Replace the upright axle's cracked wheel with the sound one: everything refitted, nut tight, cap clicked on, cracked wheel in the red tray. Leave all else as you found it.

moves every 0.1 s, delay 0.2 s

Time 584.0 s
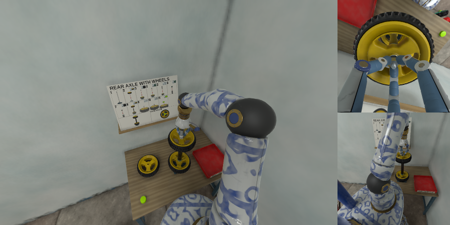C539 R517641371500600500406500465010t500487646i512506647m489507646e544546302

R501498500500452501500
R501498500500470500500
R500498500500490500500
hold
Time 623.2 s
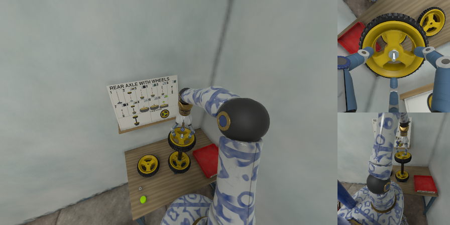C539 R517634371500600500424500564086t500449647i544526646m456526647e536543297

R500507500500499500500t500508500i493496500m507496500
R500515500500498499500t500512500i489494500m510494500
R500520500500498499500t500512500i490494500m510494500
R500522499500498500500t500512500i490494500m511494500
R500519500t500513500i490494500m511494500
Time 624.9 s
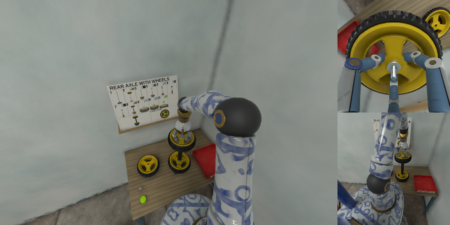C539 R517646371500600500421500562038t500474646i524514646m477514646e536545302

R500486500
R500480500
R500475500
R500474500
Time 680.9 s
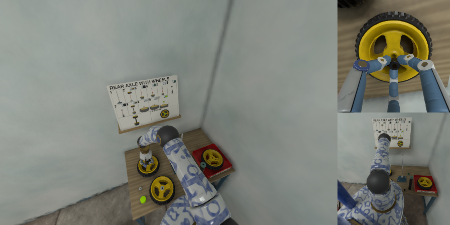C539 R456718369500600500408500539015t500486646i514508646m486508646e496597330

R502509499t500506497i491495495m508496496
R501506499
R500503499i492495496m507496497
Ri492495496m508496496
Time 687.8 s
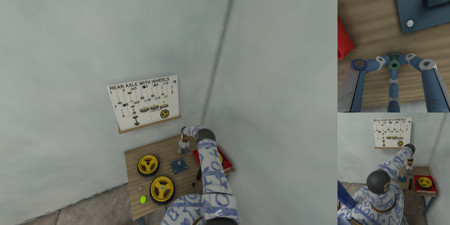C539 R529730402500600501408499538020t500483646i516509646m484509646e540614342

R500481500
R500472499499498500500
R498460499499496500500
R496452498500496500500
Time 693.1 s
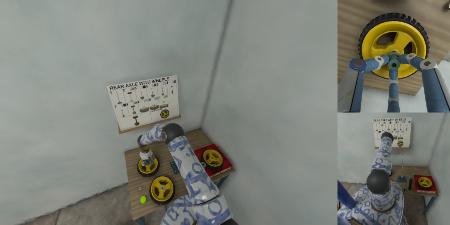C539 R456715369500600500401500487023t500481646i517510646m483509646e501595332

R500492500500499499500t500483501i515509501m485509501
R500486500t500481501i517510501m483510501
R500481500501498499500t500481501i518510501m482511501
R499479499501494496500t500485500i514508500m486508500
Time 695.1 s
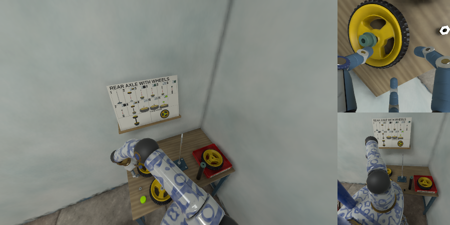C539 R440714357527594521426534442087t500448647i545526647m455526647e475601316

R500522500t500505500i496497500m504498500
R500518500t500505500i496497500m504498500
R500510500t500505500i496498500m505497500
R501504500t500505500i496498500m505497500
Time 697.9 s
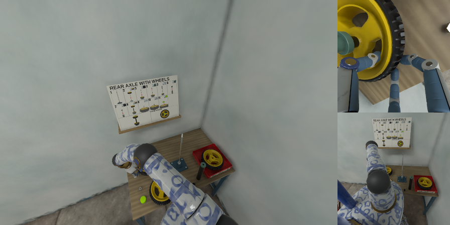C539 R440722357528594521425535444033t500468647i517512645m484512645e474608316

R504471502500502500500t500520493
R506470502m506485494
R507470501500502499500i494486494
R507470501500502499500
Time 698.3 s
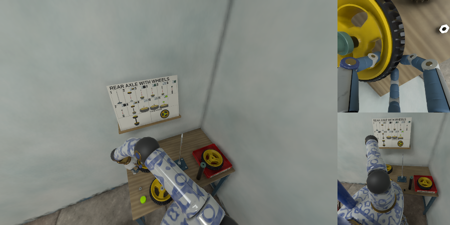C539 R441712357527594520423534446032t500468647i517512645m484512645e476598316

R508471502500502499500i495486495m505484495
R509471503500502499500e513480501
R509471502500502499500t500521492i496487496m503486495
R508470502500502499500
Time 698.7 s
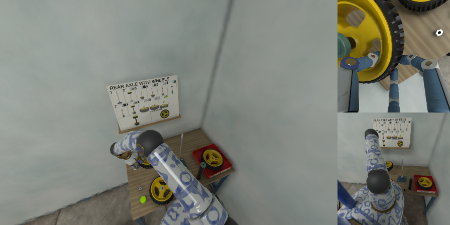C539 R445698358528594520422534448031t500467647i516510644m484510644e480588315

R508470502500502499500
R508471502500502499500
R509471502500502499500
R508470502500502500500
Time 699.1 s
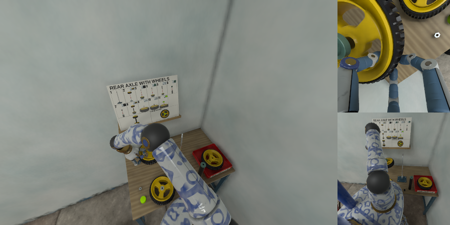C539 R448685359529594519420535450031t500467647i516510644m483509644e486579315

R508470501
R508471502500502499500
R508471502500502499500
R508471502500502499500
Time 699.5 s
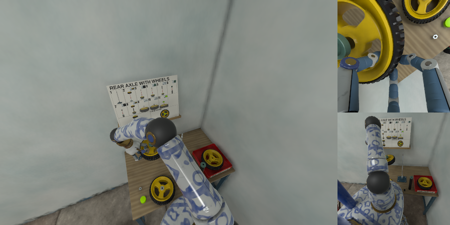C539 R452672360529594518419534452031t500467647i516510644m483509644e491570313

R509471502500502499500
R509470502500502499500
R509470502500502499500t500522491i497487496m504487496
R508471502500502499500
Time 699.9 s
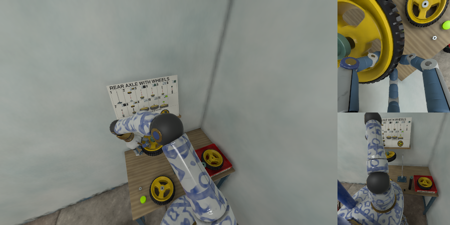C539 R455660361530594517418535455031t500467647i516510644m483509644e495564310

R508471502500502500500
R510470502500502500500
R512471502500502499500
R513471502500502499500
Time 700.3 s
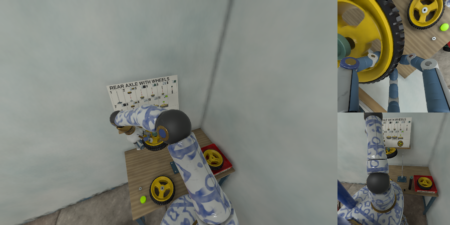C539 R459647361530594516416534457031t500467647i516510644m483509644e500558307

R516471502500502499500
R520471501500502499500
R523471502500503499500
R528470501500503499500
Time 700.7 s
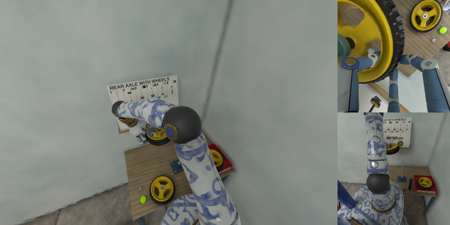C539 R465635362531594515415534460031t500467647i516510644m483509644e505553304

R533471501500503499500
R537473501500503499500
R537476501
R533483500500502499500
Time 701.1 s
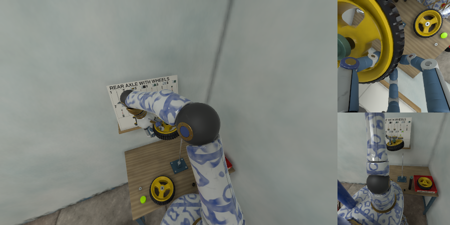C539 R478622363531594514414535463031t500468647i516510644m483509644e513546298

R528492500500502499500
R523503501500502499500
R520512501500502499500
R514516500
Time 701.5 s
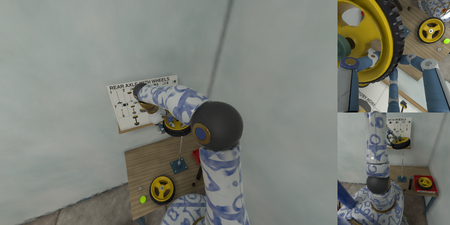C539 R492617363532594513413535466031t500468647i516510644m483509644e520542292

R508516500500501500500
R503515500
R500513500500501499500
R500507500
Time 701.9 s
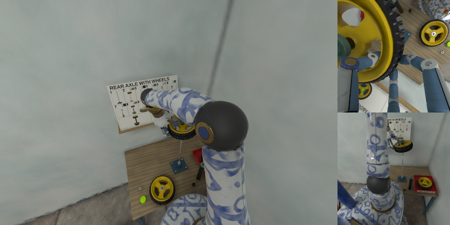C539 R497623363532594513412535467031t500468647i516510644m483509644e522541292

hold
R500499500
hold
hold
hold
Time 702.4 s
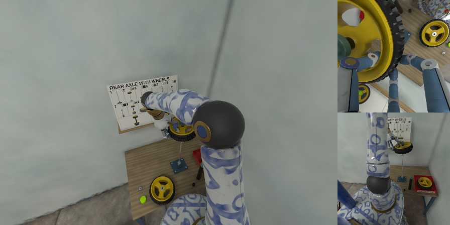C539 R497627363533594512412535468031t500468647i516510644m483509644e521542293

R501500500500500502500
R501501501499500504500
R501502501499500505500
R500502501499500505500
R500502500499500505500
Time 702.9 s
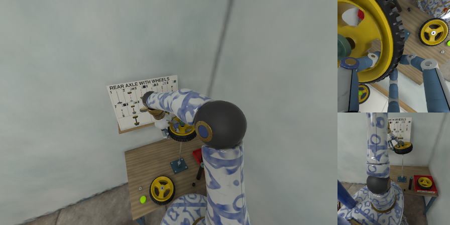C539 R497627363530595512411532468031t500468647i516510644m483509644e522542293

R501501500499500505500
R502501501499500505500
R502501501499500505500
R501501500
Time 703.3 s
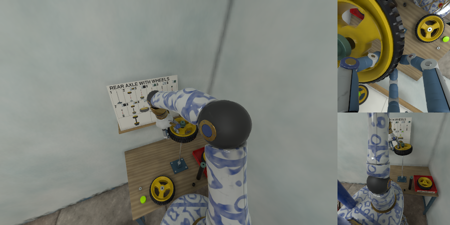C539 R497628364523597510409525467031t500468647i516510644m483509644e524541293

hold
hold
hold
R500504500
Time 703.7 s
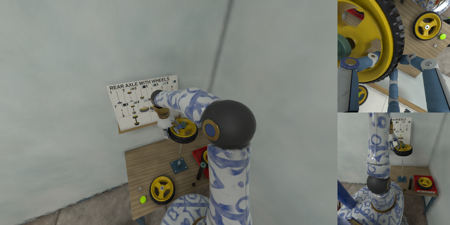C539 R498629364517598509408519467031t500468647i516510644m483509644e526541292

R500509500
R500509500499500500500
R500507500
R500507500
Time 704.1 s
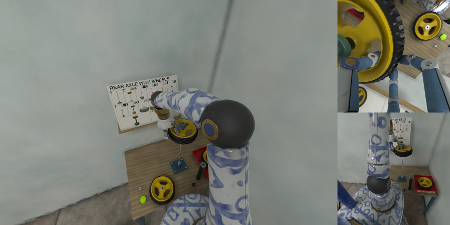C539 R498631364517598509408519467031t500468647i516510644m483509644e525541293

R500507499
R500504499
hold
hold
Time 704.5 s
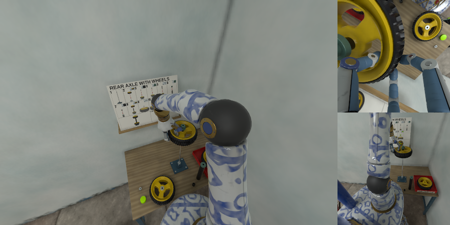C539 R497635364517598508408519467031t500468647i516510644m483509644e525542295

R500505500
R501510501501500500500
R501513501
R501512500500500501500
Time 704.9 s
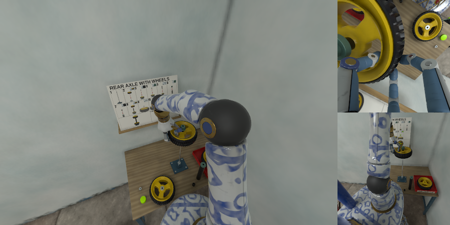C539 R497636364517598508408519467031t500468647i516510644m483509644e525542295

R500510500
R500507500
hold
R500500500
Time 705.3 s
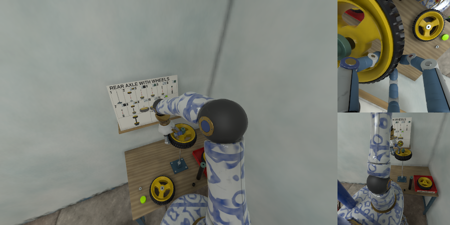C539 R498641364516598508407517467031t500468647i516510644m483509645e525543297

hold
hold
R500505500
R500509500
R500509500
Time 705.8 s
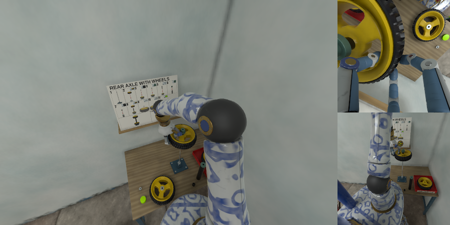C539 R498642364516598508407517467031t500468647i516510644m483509645e525543297

R500508499
R500510499
R500514500
R500517500500500501500
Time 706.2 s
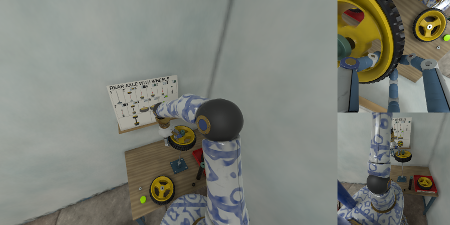C539 R498646364516598508407518467031t500468647i516510644m483509645e524544299

R500519500
R501523500
R500528500
R500531500
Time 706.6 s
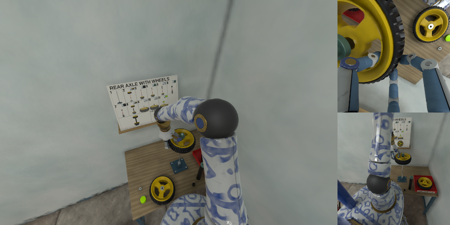C539 R498653364515599508407516467031t500468647i516510644m483509645e524546302

R500531500
R500531500
R501531500
R500531500
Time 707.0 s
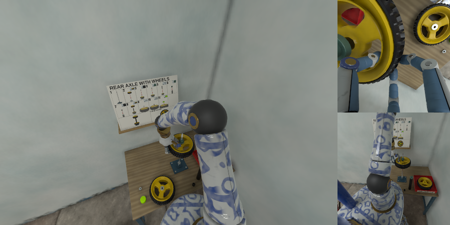C539 R497667364515599508407516467031t500468647i516510644m483509645e521551309

R500531500
R500531500
R500531500
R501531500
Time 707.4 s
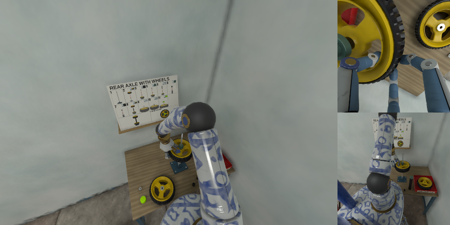C539 R498681364515599508407516467031t500468647i516510644m483509645e518558315

R500531500
R500531500
R500531500
R501531500
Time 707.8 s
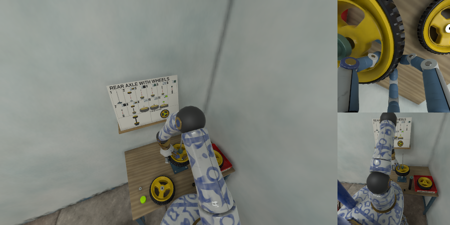C539 R498693364515599507407516467031t500468647i516510644m483509645e513566322

R501530500
R500526500
R500521500
R500515500
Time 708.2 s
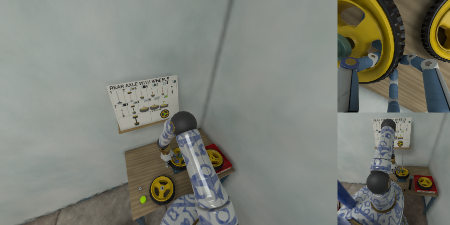C539 R498709364515599507407516467031t500468647i516510644m483509645e509576327

R500510500501499499500
R500508500
R500508500501500499500
R500505500
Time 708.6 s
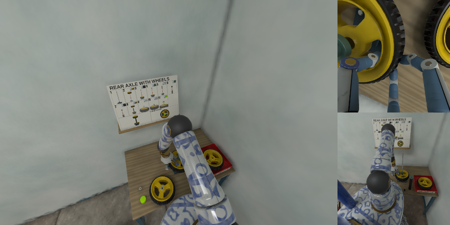C539 R497716365515599508407517467031t500468647i516510644m483509645e506582329

hold
hold
hold
R500499500t500511496i498495498m503495498
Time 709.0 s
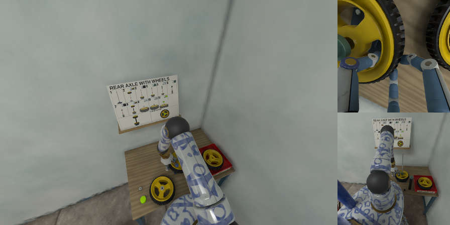C539 R497719365516598509407518467031t500468647i516510644m483509645e504584329

R500498500t500499500i499500500m501500500
Ri501500500m499500500
Rt500499500i502500500m498500500
R501499500t500499500i503501500m497501500
Rt500498500i503501500m497501500
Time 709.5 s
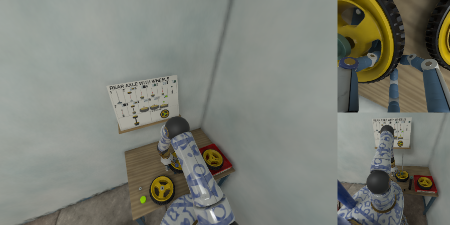C539 R497718364516598509407518467034t500465647i517511645m483510645e504583329

R500495500t500492500i514507502m486507501
R500490500t500489499i519509501m483510501
R500482500t500493499i515508501m486508501
R500474500t500499500
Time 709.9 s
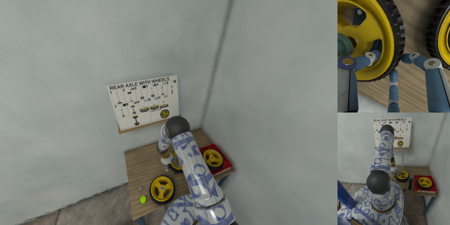C539 R498717364516598509407518467048t500461647i524515646m475514646e505583329

R500468499499503500500t500503500
R501465497499507501500
R507465490499511502500t500501500i501500501m499501500
R513466482499514503500
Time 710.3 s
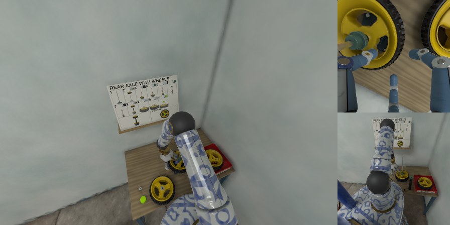C539 R498705364516598508406517470067t500458646i536521646m465520646e508575326

R520466476498518503500
R526465474498520503500
R534468475499521503500
R541473477499522504500
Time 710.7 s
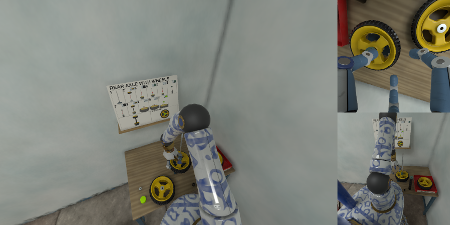C539 R504690356513599504401513492068t500458646i536521647m464521646e516561318

R547481481499522504500
R552487486499522504500
R554492491499522504500
R554494496500521503500
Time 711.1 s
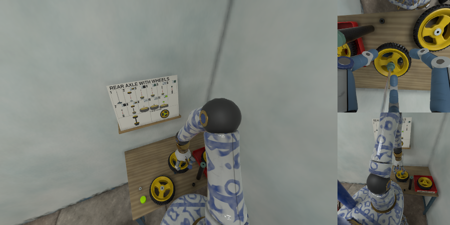C539 R519681348508600501402508520068t500458646i536521647m464521646e529549307

R550497502500520503500
R544498507501518503500
R534500508501513502500
R523500506501509501500
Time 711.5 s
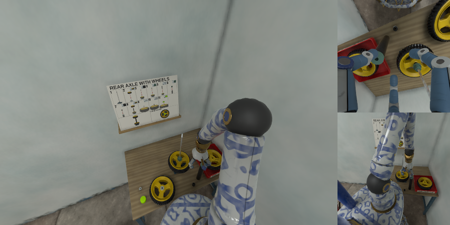C539 R544678346502600500415501553068t500458646i536521647m464521646e542546303

R511500503
hold
hold
hold
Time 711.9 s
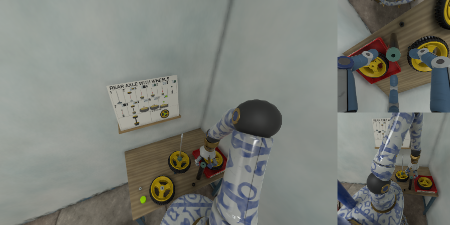C539 R553678348500600501421499562068t500458646i536521647m464521646e549548303

R500507500t500505500i495497500m504497500
R500515499t500511500i490494500m509494500
R500519499t500512500i489494500m510494500
R499519499t500512500i489494500m510494500
R500517500t500511500i490494500m510495500
